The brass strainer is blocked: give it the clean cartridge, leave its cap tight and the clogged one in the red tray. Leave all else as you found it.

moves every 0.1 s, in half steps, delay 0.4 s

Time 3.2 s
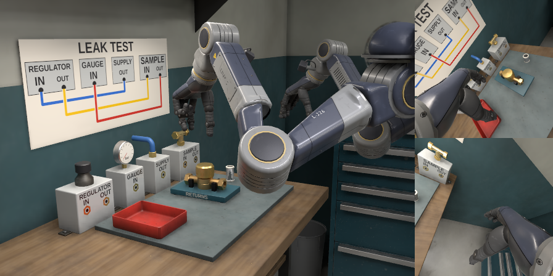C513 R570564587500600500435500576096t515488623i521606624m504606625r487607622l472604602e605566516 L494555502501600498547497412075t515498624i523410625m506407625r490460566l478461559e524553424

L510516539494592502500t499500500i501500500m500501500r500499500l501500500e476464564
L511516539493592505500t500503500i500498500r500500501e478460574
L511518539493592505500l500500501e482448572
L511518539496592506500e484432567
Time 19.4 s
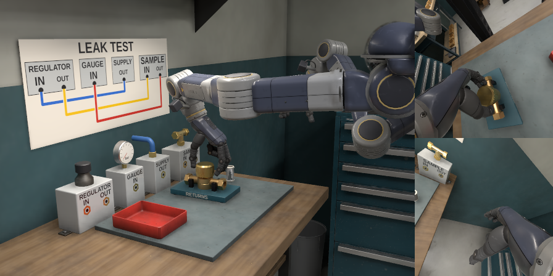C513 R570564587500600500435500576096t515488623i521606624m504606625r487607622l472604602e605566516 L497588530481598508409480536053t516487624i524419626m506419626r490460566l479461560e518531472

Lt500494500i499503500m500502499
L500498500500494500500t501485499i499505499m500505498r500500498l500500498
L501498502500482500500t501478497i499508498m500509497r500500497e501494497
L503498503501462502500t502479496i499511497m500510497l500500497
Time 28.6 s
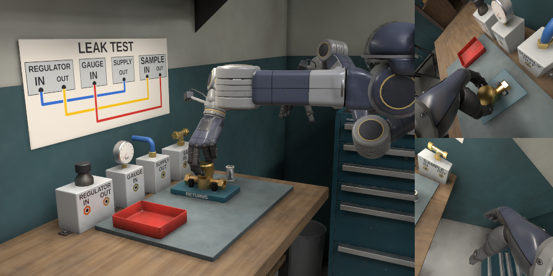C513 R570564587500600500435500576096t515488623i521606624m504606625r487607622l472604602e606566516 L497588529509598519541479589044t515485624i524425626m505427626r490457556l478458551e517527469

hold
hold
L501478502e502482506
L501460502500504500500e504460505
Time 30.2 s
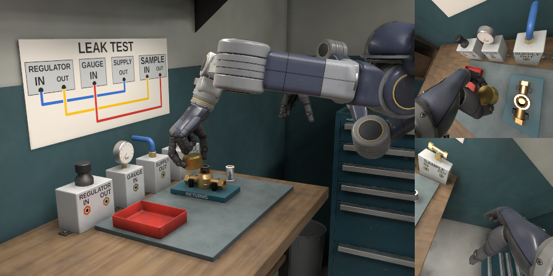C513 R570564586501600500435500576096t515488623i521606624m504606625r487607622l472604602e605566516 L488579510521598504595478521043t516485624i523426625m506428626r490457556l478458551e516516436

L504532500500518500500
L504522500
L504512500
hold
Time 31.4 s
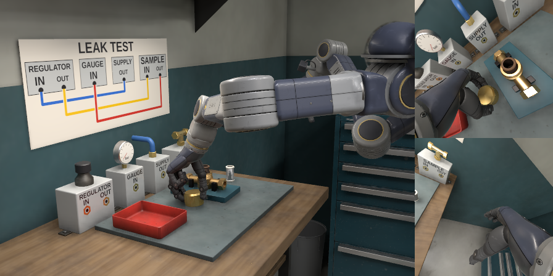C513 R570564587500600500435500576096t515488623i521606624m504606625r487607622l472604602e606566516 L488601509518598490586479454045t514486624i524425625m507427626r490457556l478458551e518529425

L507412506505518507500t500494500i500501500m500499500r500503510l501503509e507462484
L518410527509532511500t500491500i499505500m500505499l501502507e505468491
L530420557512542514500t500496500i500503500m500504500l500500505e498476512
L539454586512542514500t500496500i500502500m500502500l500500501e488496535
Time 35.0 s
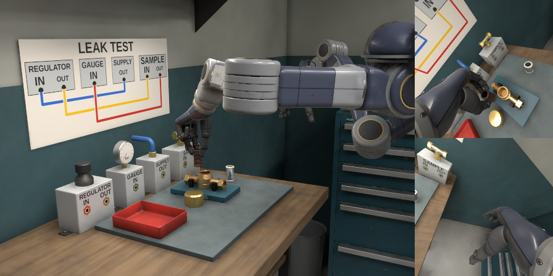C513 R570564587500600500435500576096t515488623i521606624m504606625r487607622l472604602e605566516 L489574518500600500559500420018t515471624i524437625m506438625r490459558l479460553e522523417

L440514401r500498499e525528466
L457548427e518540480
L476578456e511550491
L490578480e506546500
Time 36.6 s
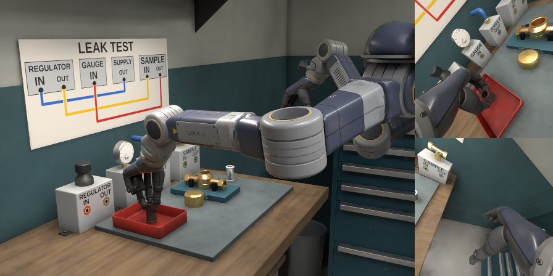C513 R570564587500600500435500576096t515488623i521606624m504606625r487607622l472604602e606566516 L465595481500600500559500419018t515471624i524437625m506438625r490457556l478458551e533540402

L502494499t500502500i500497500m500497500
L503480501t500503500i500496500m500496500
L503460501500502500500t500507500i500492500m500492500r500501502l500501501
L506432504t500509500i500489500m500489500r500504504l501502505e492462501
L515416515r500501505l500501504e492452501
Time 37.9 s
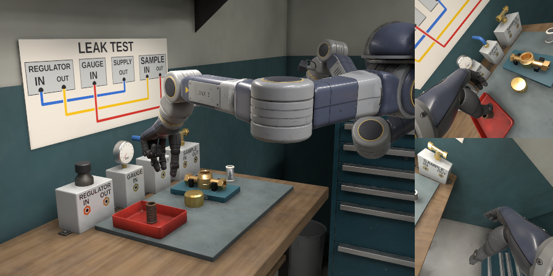C513 R570565587500600500435500576096t515488623i521606624m504606625r487607622l472604602e605566517 L478578500500600499559499419044t515483624i524423626m506423625r490459562l479461558e526527410

L572498602e472494589
L572498602e477494598
L571498601e485494606
L568502598e492496603
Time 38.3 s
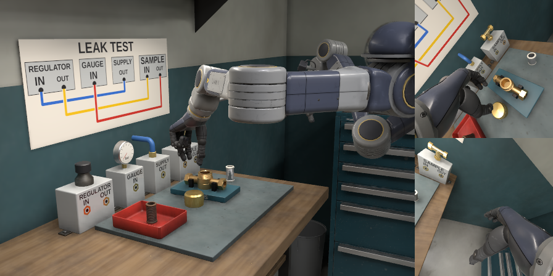C513 R570565587500600500435500576096t515488623i521606624m504606625r487607622l472604602e606566516 L493578523500600500559499419045t515483624i524423626m506423625r490459565l478461560e518523426

L557524582e498512591
L544548560e502526568
L525552529
L509540507
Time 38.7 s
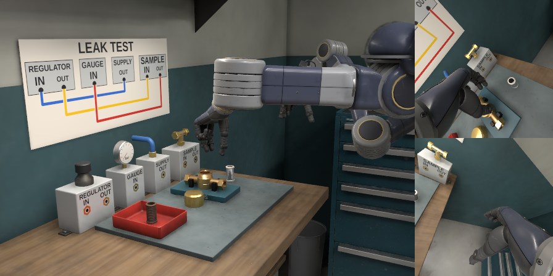C513 R570565587500600500435500576096t515488623i521606624m504606625r487607622l472604602e605566516 L508578546501600499559499419045t515483624i524423626m506423625r490459566l478461560e514522449

L502520499
hold
hold
hold
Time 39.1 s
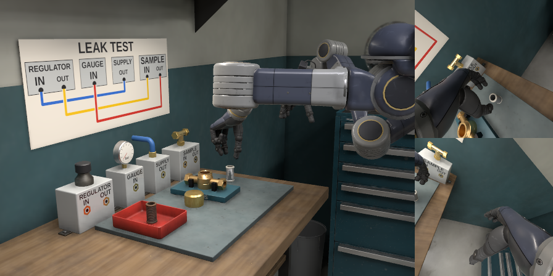C513 R570565587500600500435500576096t515488623i521606624m504606625r487607622l472604602e605566516 L515588557501600499559499420045t515483624i524423626m506423625r490459566l478461560e515527458

L502512499t500495500i500506500m500505500
L502526499
L504532498t500495500i500506500m500505500
L504528498t500496500i500506500m500505500
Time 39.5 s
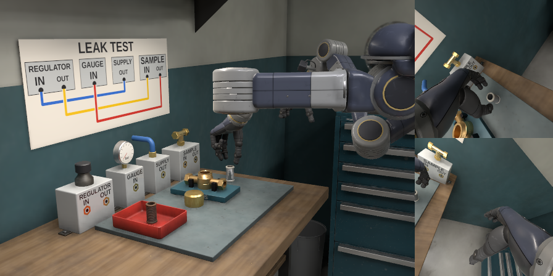C513 R570564587500600500435500576096t515488623i521606624m504606625r487607622l472604602e605566516 L515589557501600500559499420045t515483624i524423626m506423625r490459566l478461560e515528458

L502516499t500496500i500506500m500505500
Lt500496500i500506500m501505500
Lt500495500i500506500m501505500
Lt500495500i500506500m500505500
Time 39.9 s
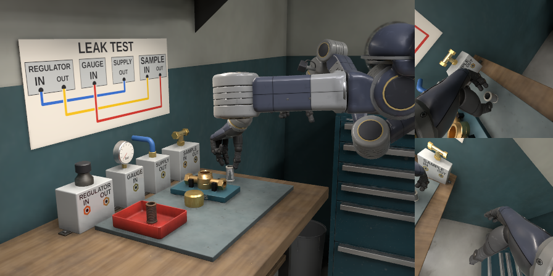C513 R570564587500600500435500576096t515488623i521606624m504606625r487607622l472604602e605566516 L515595556501600500559499419033t515478624i524430626m506429625r490459566l478461560e515532458

Lt500495500i499507500m500505500
Lt500500499i499501499m500505500
Lt501493498i499504498m500502499
Lt502487497i499506498m499503498r500500497l501499498
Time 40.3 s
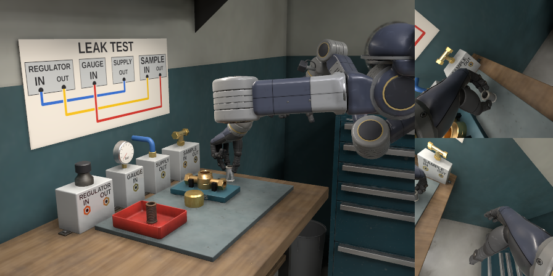C513 R570564587500600500435500576096t515488623i521606624m504606625r487607622l472604602e605566516 L515596556501600500559499419023t515474625i524436626m507435625r490459566l478461560e515532458

L504496498t502484496i499507498e500492506
L504484498m500504498r500500497l501499497
L504466500i499509498m500506498r500500497
L503438501i498509497l501500498
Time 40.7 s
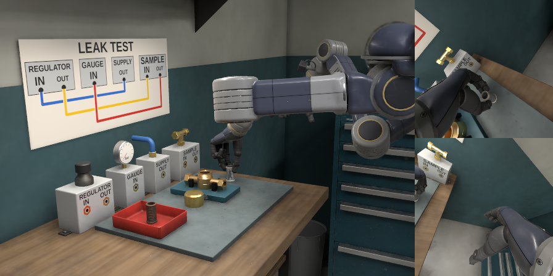C513 R570564587500600500435500576096t515488623i521606624m504606625r487607622l472604602e605566516 L515596556501600500559499419020t515473624i524439625m507438625r490459566l478461560e515532458

L500418496t501486496r500500497l500500498e500458494
L485416474i498509497m500506497l500500498e499452470
L466428449r500499497l500500498
L451458427t501485496l500499498
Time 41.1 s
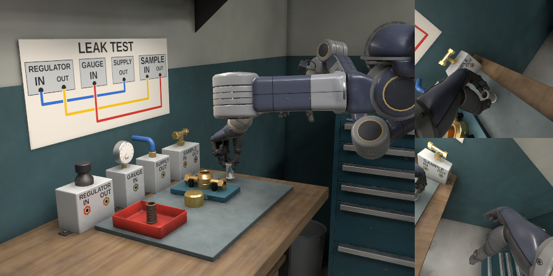C513 R570564587501600500435500576096t515488623i521606624m504606625r487607622l472604602e605566516 L515591556501600500559499420018t515471624i525438626m506437625r490459562l479460556e515528458

L439486415r500499498l500499498e504500414
L438502413e509504412
L447508422t502485496r499499498l500499498
L470516452
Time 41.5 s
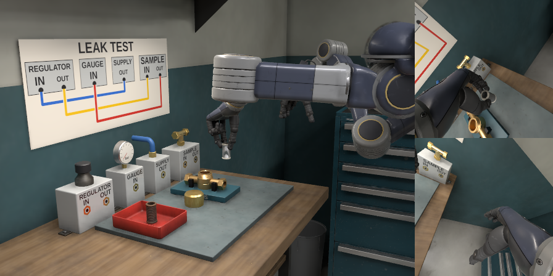C513 R570564587500600500435500576096t515488623i521606624m504606625r487607622l472604602e605566516 L510575549500600500559500420018t514472624i524439626m506438625r490459559l479460554e515520446

L491522482
L501518497
hold
hold
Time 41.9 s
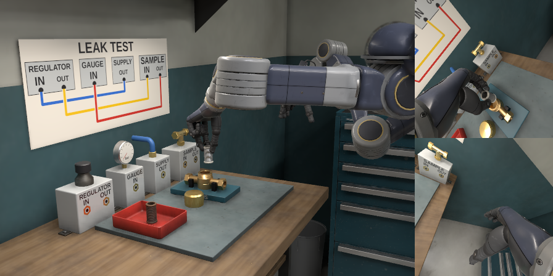C513 R570564587501600500435500576096t515488623i521606624m504606625r487607622l472604602e605566516 L497576531500600500559500420018t514472624i524439626m506438625r490458556l478459551e517523430

hold
L504504498
L504510500
L504514500
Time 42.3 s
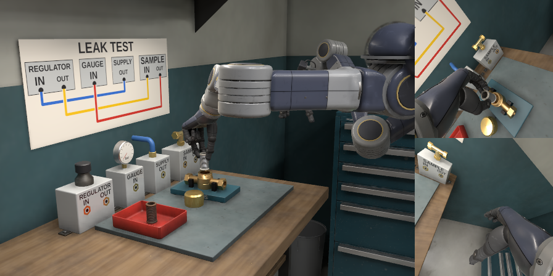C513 R570564587500600500435500576096t515488623i521606624m504606625r487607622l472604602e605566516 L496579530501600500559499419018t514472624i524439626m506438625r490458556l478458551e517524430

L504518500
L504522498
L504526498e497508503
L504524498e500508500
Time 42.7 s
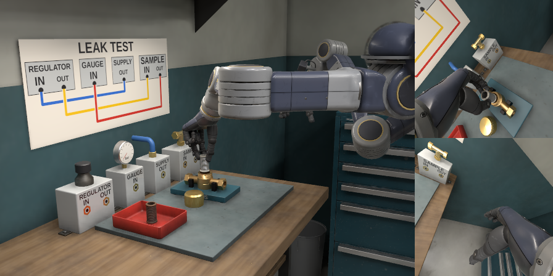C513 R570564587500600500435500576096t515488623i521606624m504606625r487607622l472604602e605566516 L496581530501600500559499419018t514472624i524439626m506438625r490458556l478458551e517525430

L504516498
L504508498
L502502499
hold
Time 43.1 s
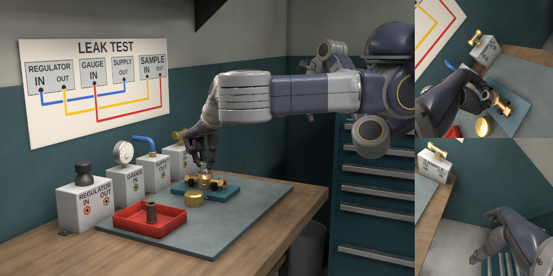C513 R570564587500600500435500576096t515488623i521606624m504606625r487607622l472604602e605566516 L497587530501600500559500419018t514472624i524439626m506438625r490458556l478458551e517527430

hold
Lt502489497i499507498m500505498r500499500
L504498498500498500500t501496499i500502499m500502499r500499500
Lt500501500i500499500m500499500r500501500
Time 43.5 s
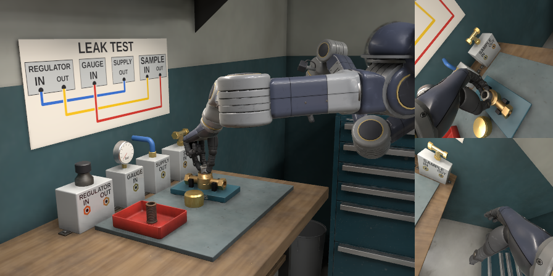C513 R570564587500600500435500576096t515488623i521606624m504606625r487607622l472604602e605566516 L497588530501600500559500419018t514472624i524439626m506438625r490458556l478458551e517528430

L502496499t500502500i500498500m500498500r500501500
L502484499t500503500i499497500m500497500
L501468497t500504500i500496500m500496500
L494454481495488498500t500511500i500486500m500488500r500500503l500501504
L485450459491474493500t501517500i500480500m500481500r500501503l500501503e504458490
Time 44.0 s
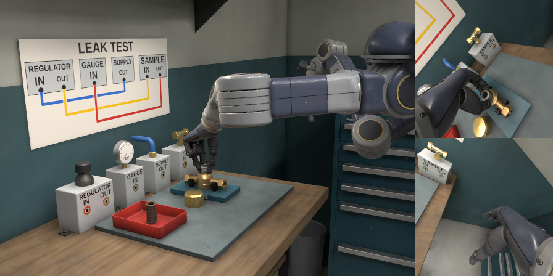C513 R570564587500600500435500576096t515488623i521606624m504606625r487607622l472604602e605566516 L497588530501600500560499420021t514473624i524437626m507436625r490458556l478458551e517528430

L474468431488466487500i499482499m500483500r500501507l501502506e509466475
L466494410488462486500l500501503e512482467
L468530422488462486500i500497500l500500503e508498477
L479556448488464487500r500500502l500500502
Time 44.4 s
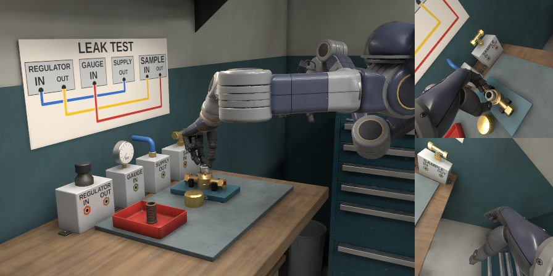C513 R570564587500600500435500576096t515488623i521606624m504606625r487607622l472604602e605566516 L495581527502600497565497424039t514481625i524427626m507427625r490458558l478459553e517522428

L491554478492476490500r500500502
L500538496r500500502
L504518500l501500501
hold
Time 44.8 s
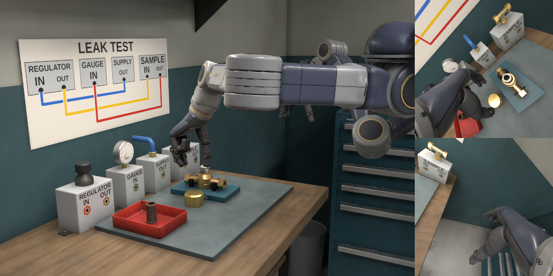C513 R570564586500600500435500576096t515488623i521606624m504606625r487607622l472604602e605566516 L489583510515599491582483446064t515492624i524413625m507414625r490459563l478460557e519522423

hold
L502498499500498500500
hold
hold
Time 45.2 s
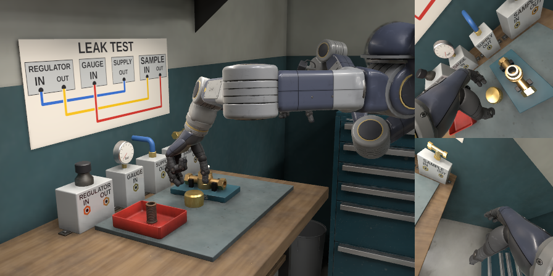C513 R570564587500600500435500576096t515488623i521606624m504606625r487607622l472604602e605566516 L488590509519598490586479453064t515493624i524414626m507414625r490459566l478461559e519524424

L505508502
L507522506
L507534506e496514510
L505540502t500496500i500503500m500504500
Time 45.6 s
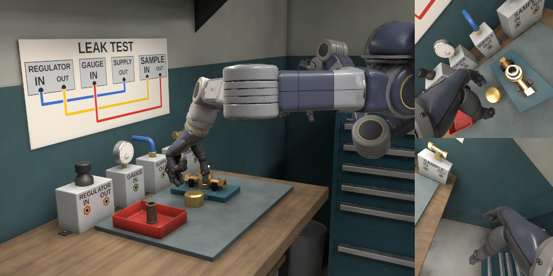C513 R570564587500600500435500576096t515488623i521606624m504606625r487607622l472604602e605566516 L488590508519598490586479453064t515493624i524414626m507414625r490459566l479461559e519524424

L504536500t500495500i500504500m500505500
L504526500t500495500m500505500
L503512501t500496500i500504500m500505500
L502502499t500496500i500505500m500505500
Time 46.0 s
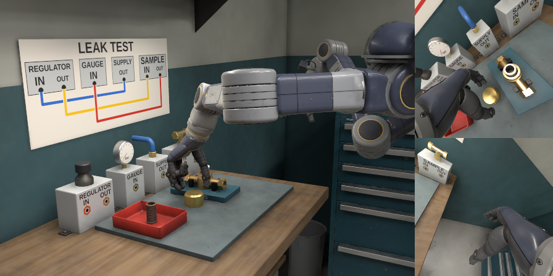C513 R570564587500600500435500576096t515488623i521606624m504606625r487607622l472604602e606566516 L489596509519598490586479453064t515492624i524414626m507414625r490459566l479461559e518527425

Lt500496500i500505500m500505500
Lt500501500i500505500m500505500
Li500506500m499500500
Lt499500500i500501500
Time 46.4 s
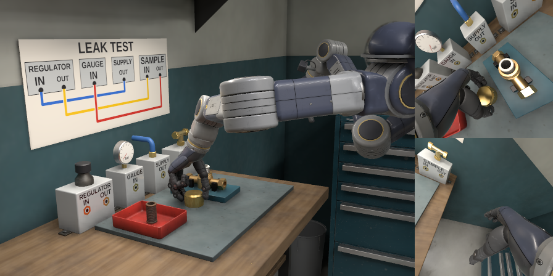C513 R570564587500600500435500576096t515488623i521606624m504606625r487607622l472604602e606566516 L489601510519598490586479453052t515487624i524419626m507421625r490459566l479461559e518530426

Lt500490499i499503499m500503499
Lt501483498i499507498m500508498r500500497l500500497
L504496498t502479497i499511498m500510498
L502484499r500500497l501500497
L502466499500496500500t501480497i499512498m500510498r500500497l501499498
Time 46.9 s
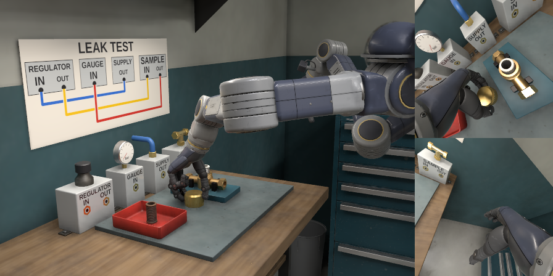C513 R570564587500600500435500576096t515488623i521606624m504606625r487607622l472604602e606566516 L489601510519598490586479453049t515488624i524424626m506423625r490459566l479461559e518530426

L502446499500472500500t501480496l501499498e498466512
L502428499500444500500m500510497r500500497l500500498e494454522
L502416499500422500500l500500498e492452538
L504414500498408501500r500499497l500500498e491448553
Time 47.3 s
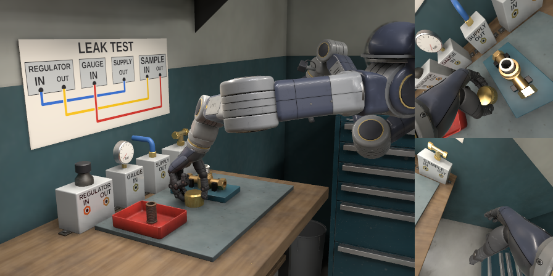C513 R570564587501600500435500576096t515488623i521606624m504606625r487607622l472604602e606566516 L489599509519598490586479454045t515484624i524424625m506425625r490459562l479460556e518528425

L509424511498402501500e490458571
L515440526500402500500r500499498l500499498e491472588
L524464548500402500500e493490609
L534488566497402499500t502480496r500499498e501494629
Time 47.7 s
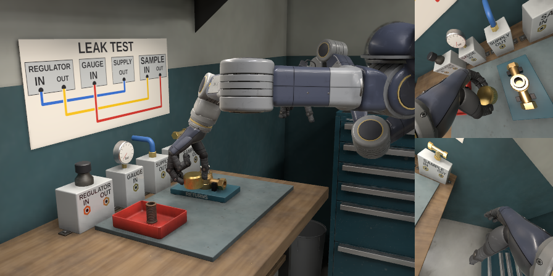C513 R570564587500600500435500576096t515488623i521606624m504606625r487607622l472604602e605566516 L489586509521598498597479488044t515484624i524425625m506425625r490459560l479460554e517521429

L536504572497402499500e515482632
L533512564498408501500e524482618
L521524537500428500500e518498577
L511538511500452500500e508518536
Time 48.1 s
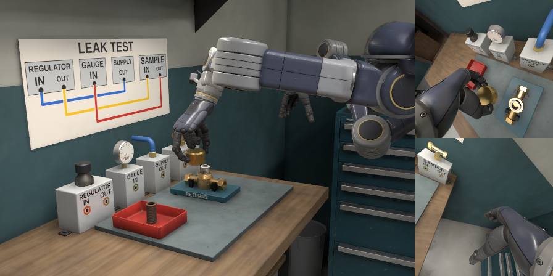C513 R570564587500600500435500576096t515488623i521606624m504606625r487607622l472604602e606566516 L492574518516598514574479564044t515484624i524425625m506425625r490458557l478459551e516514454

L503540497503474501500e500522515
L501532497
L502516499500500500500
hold
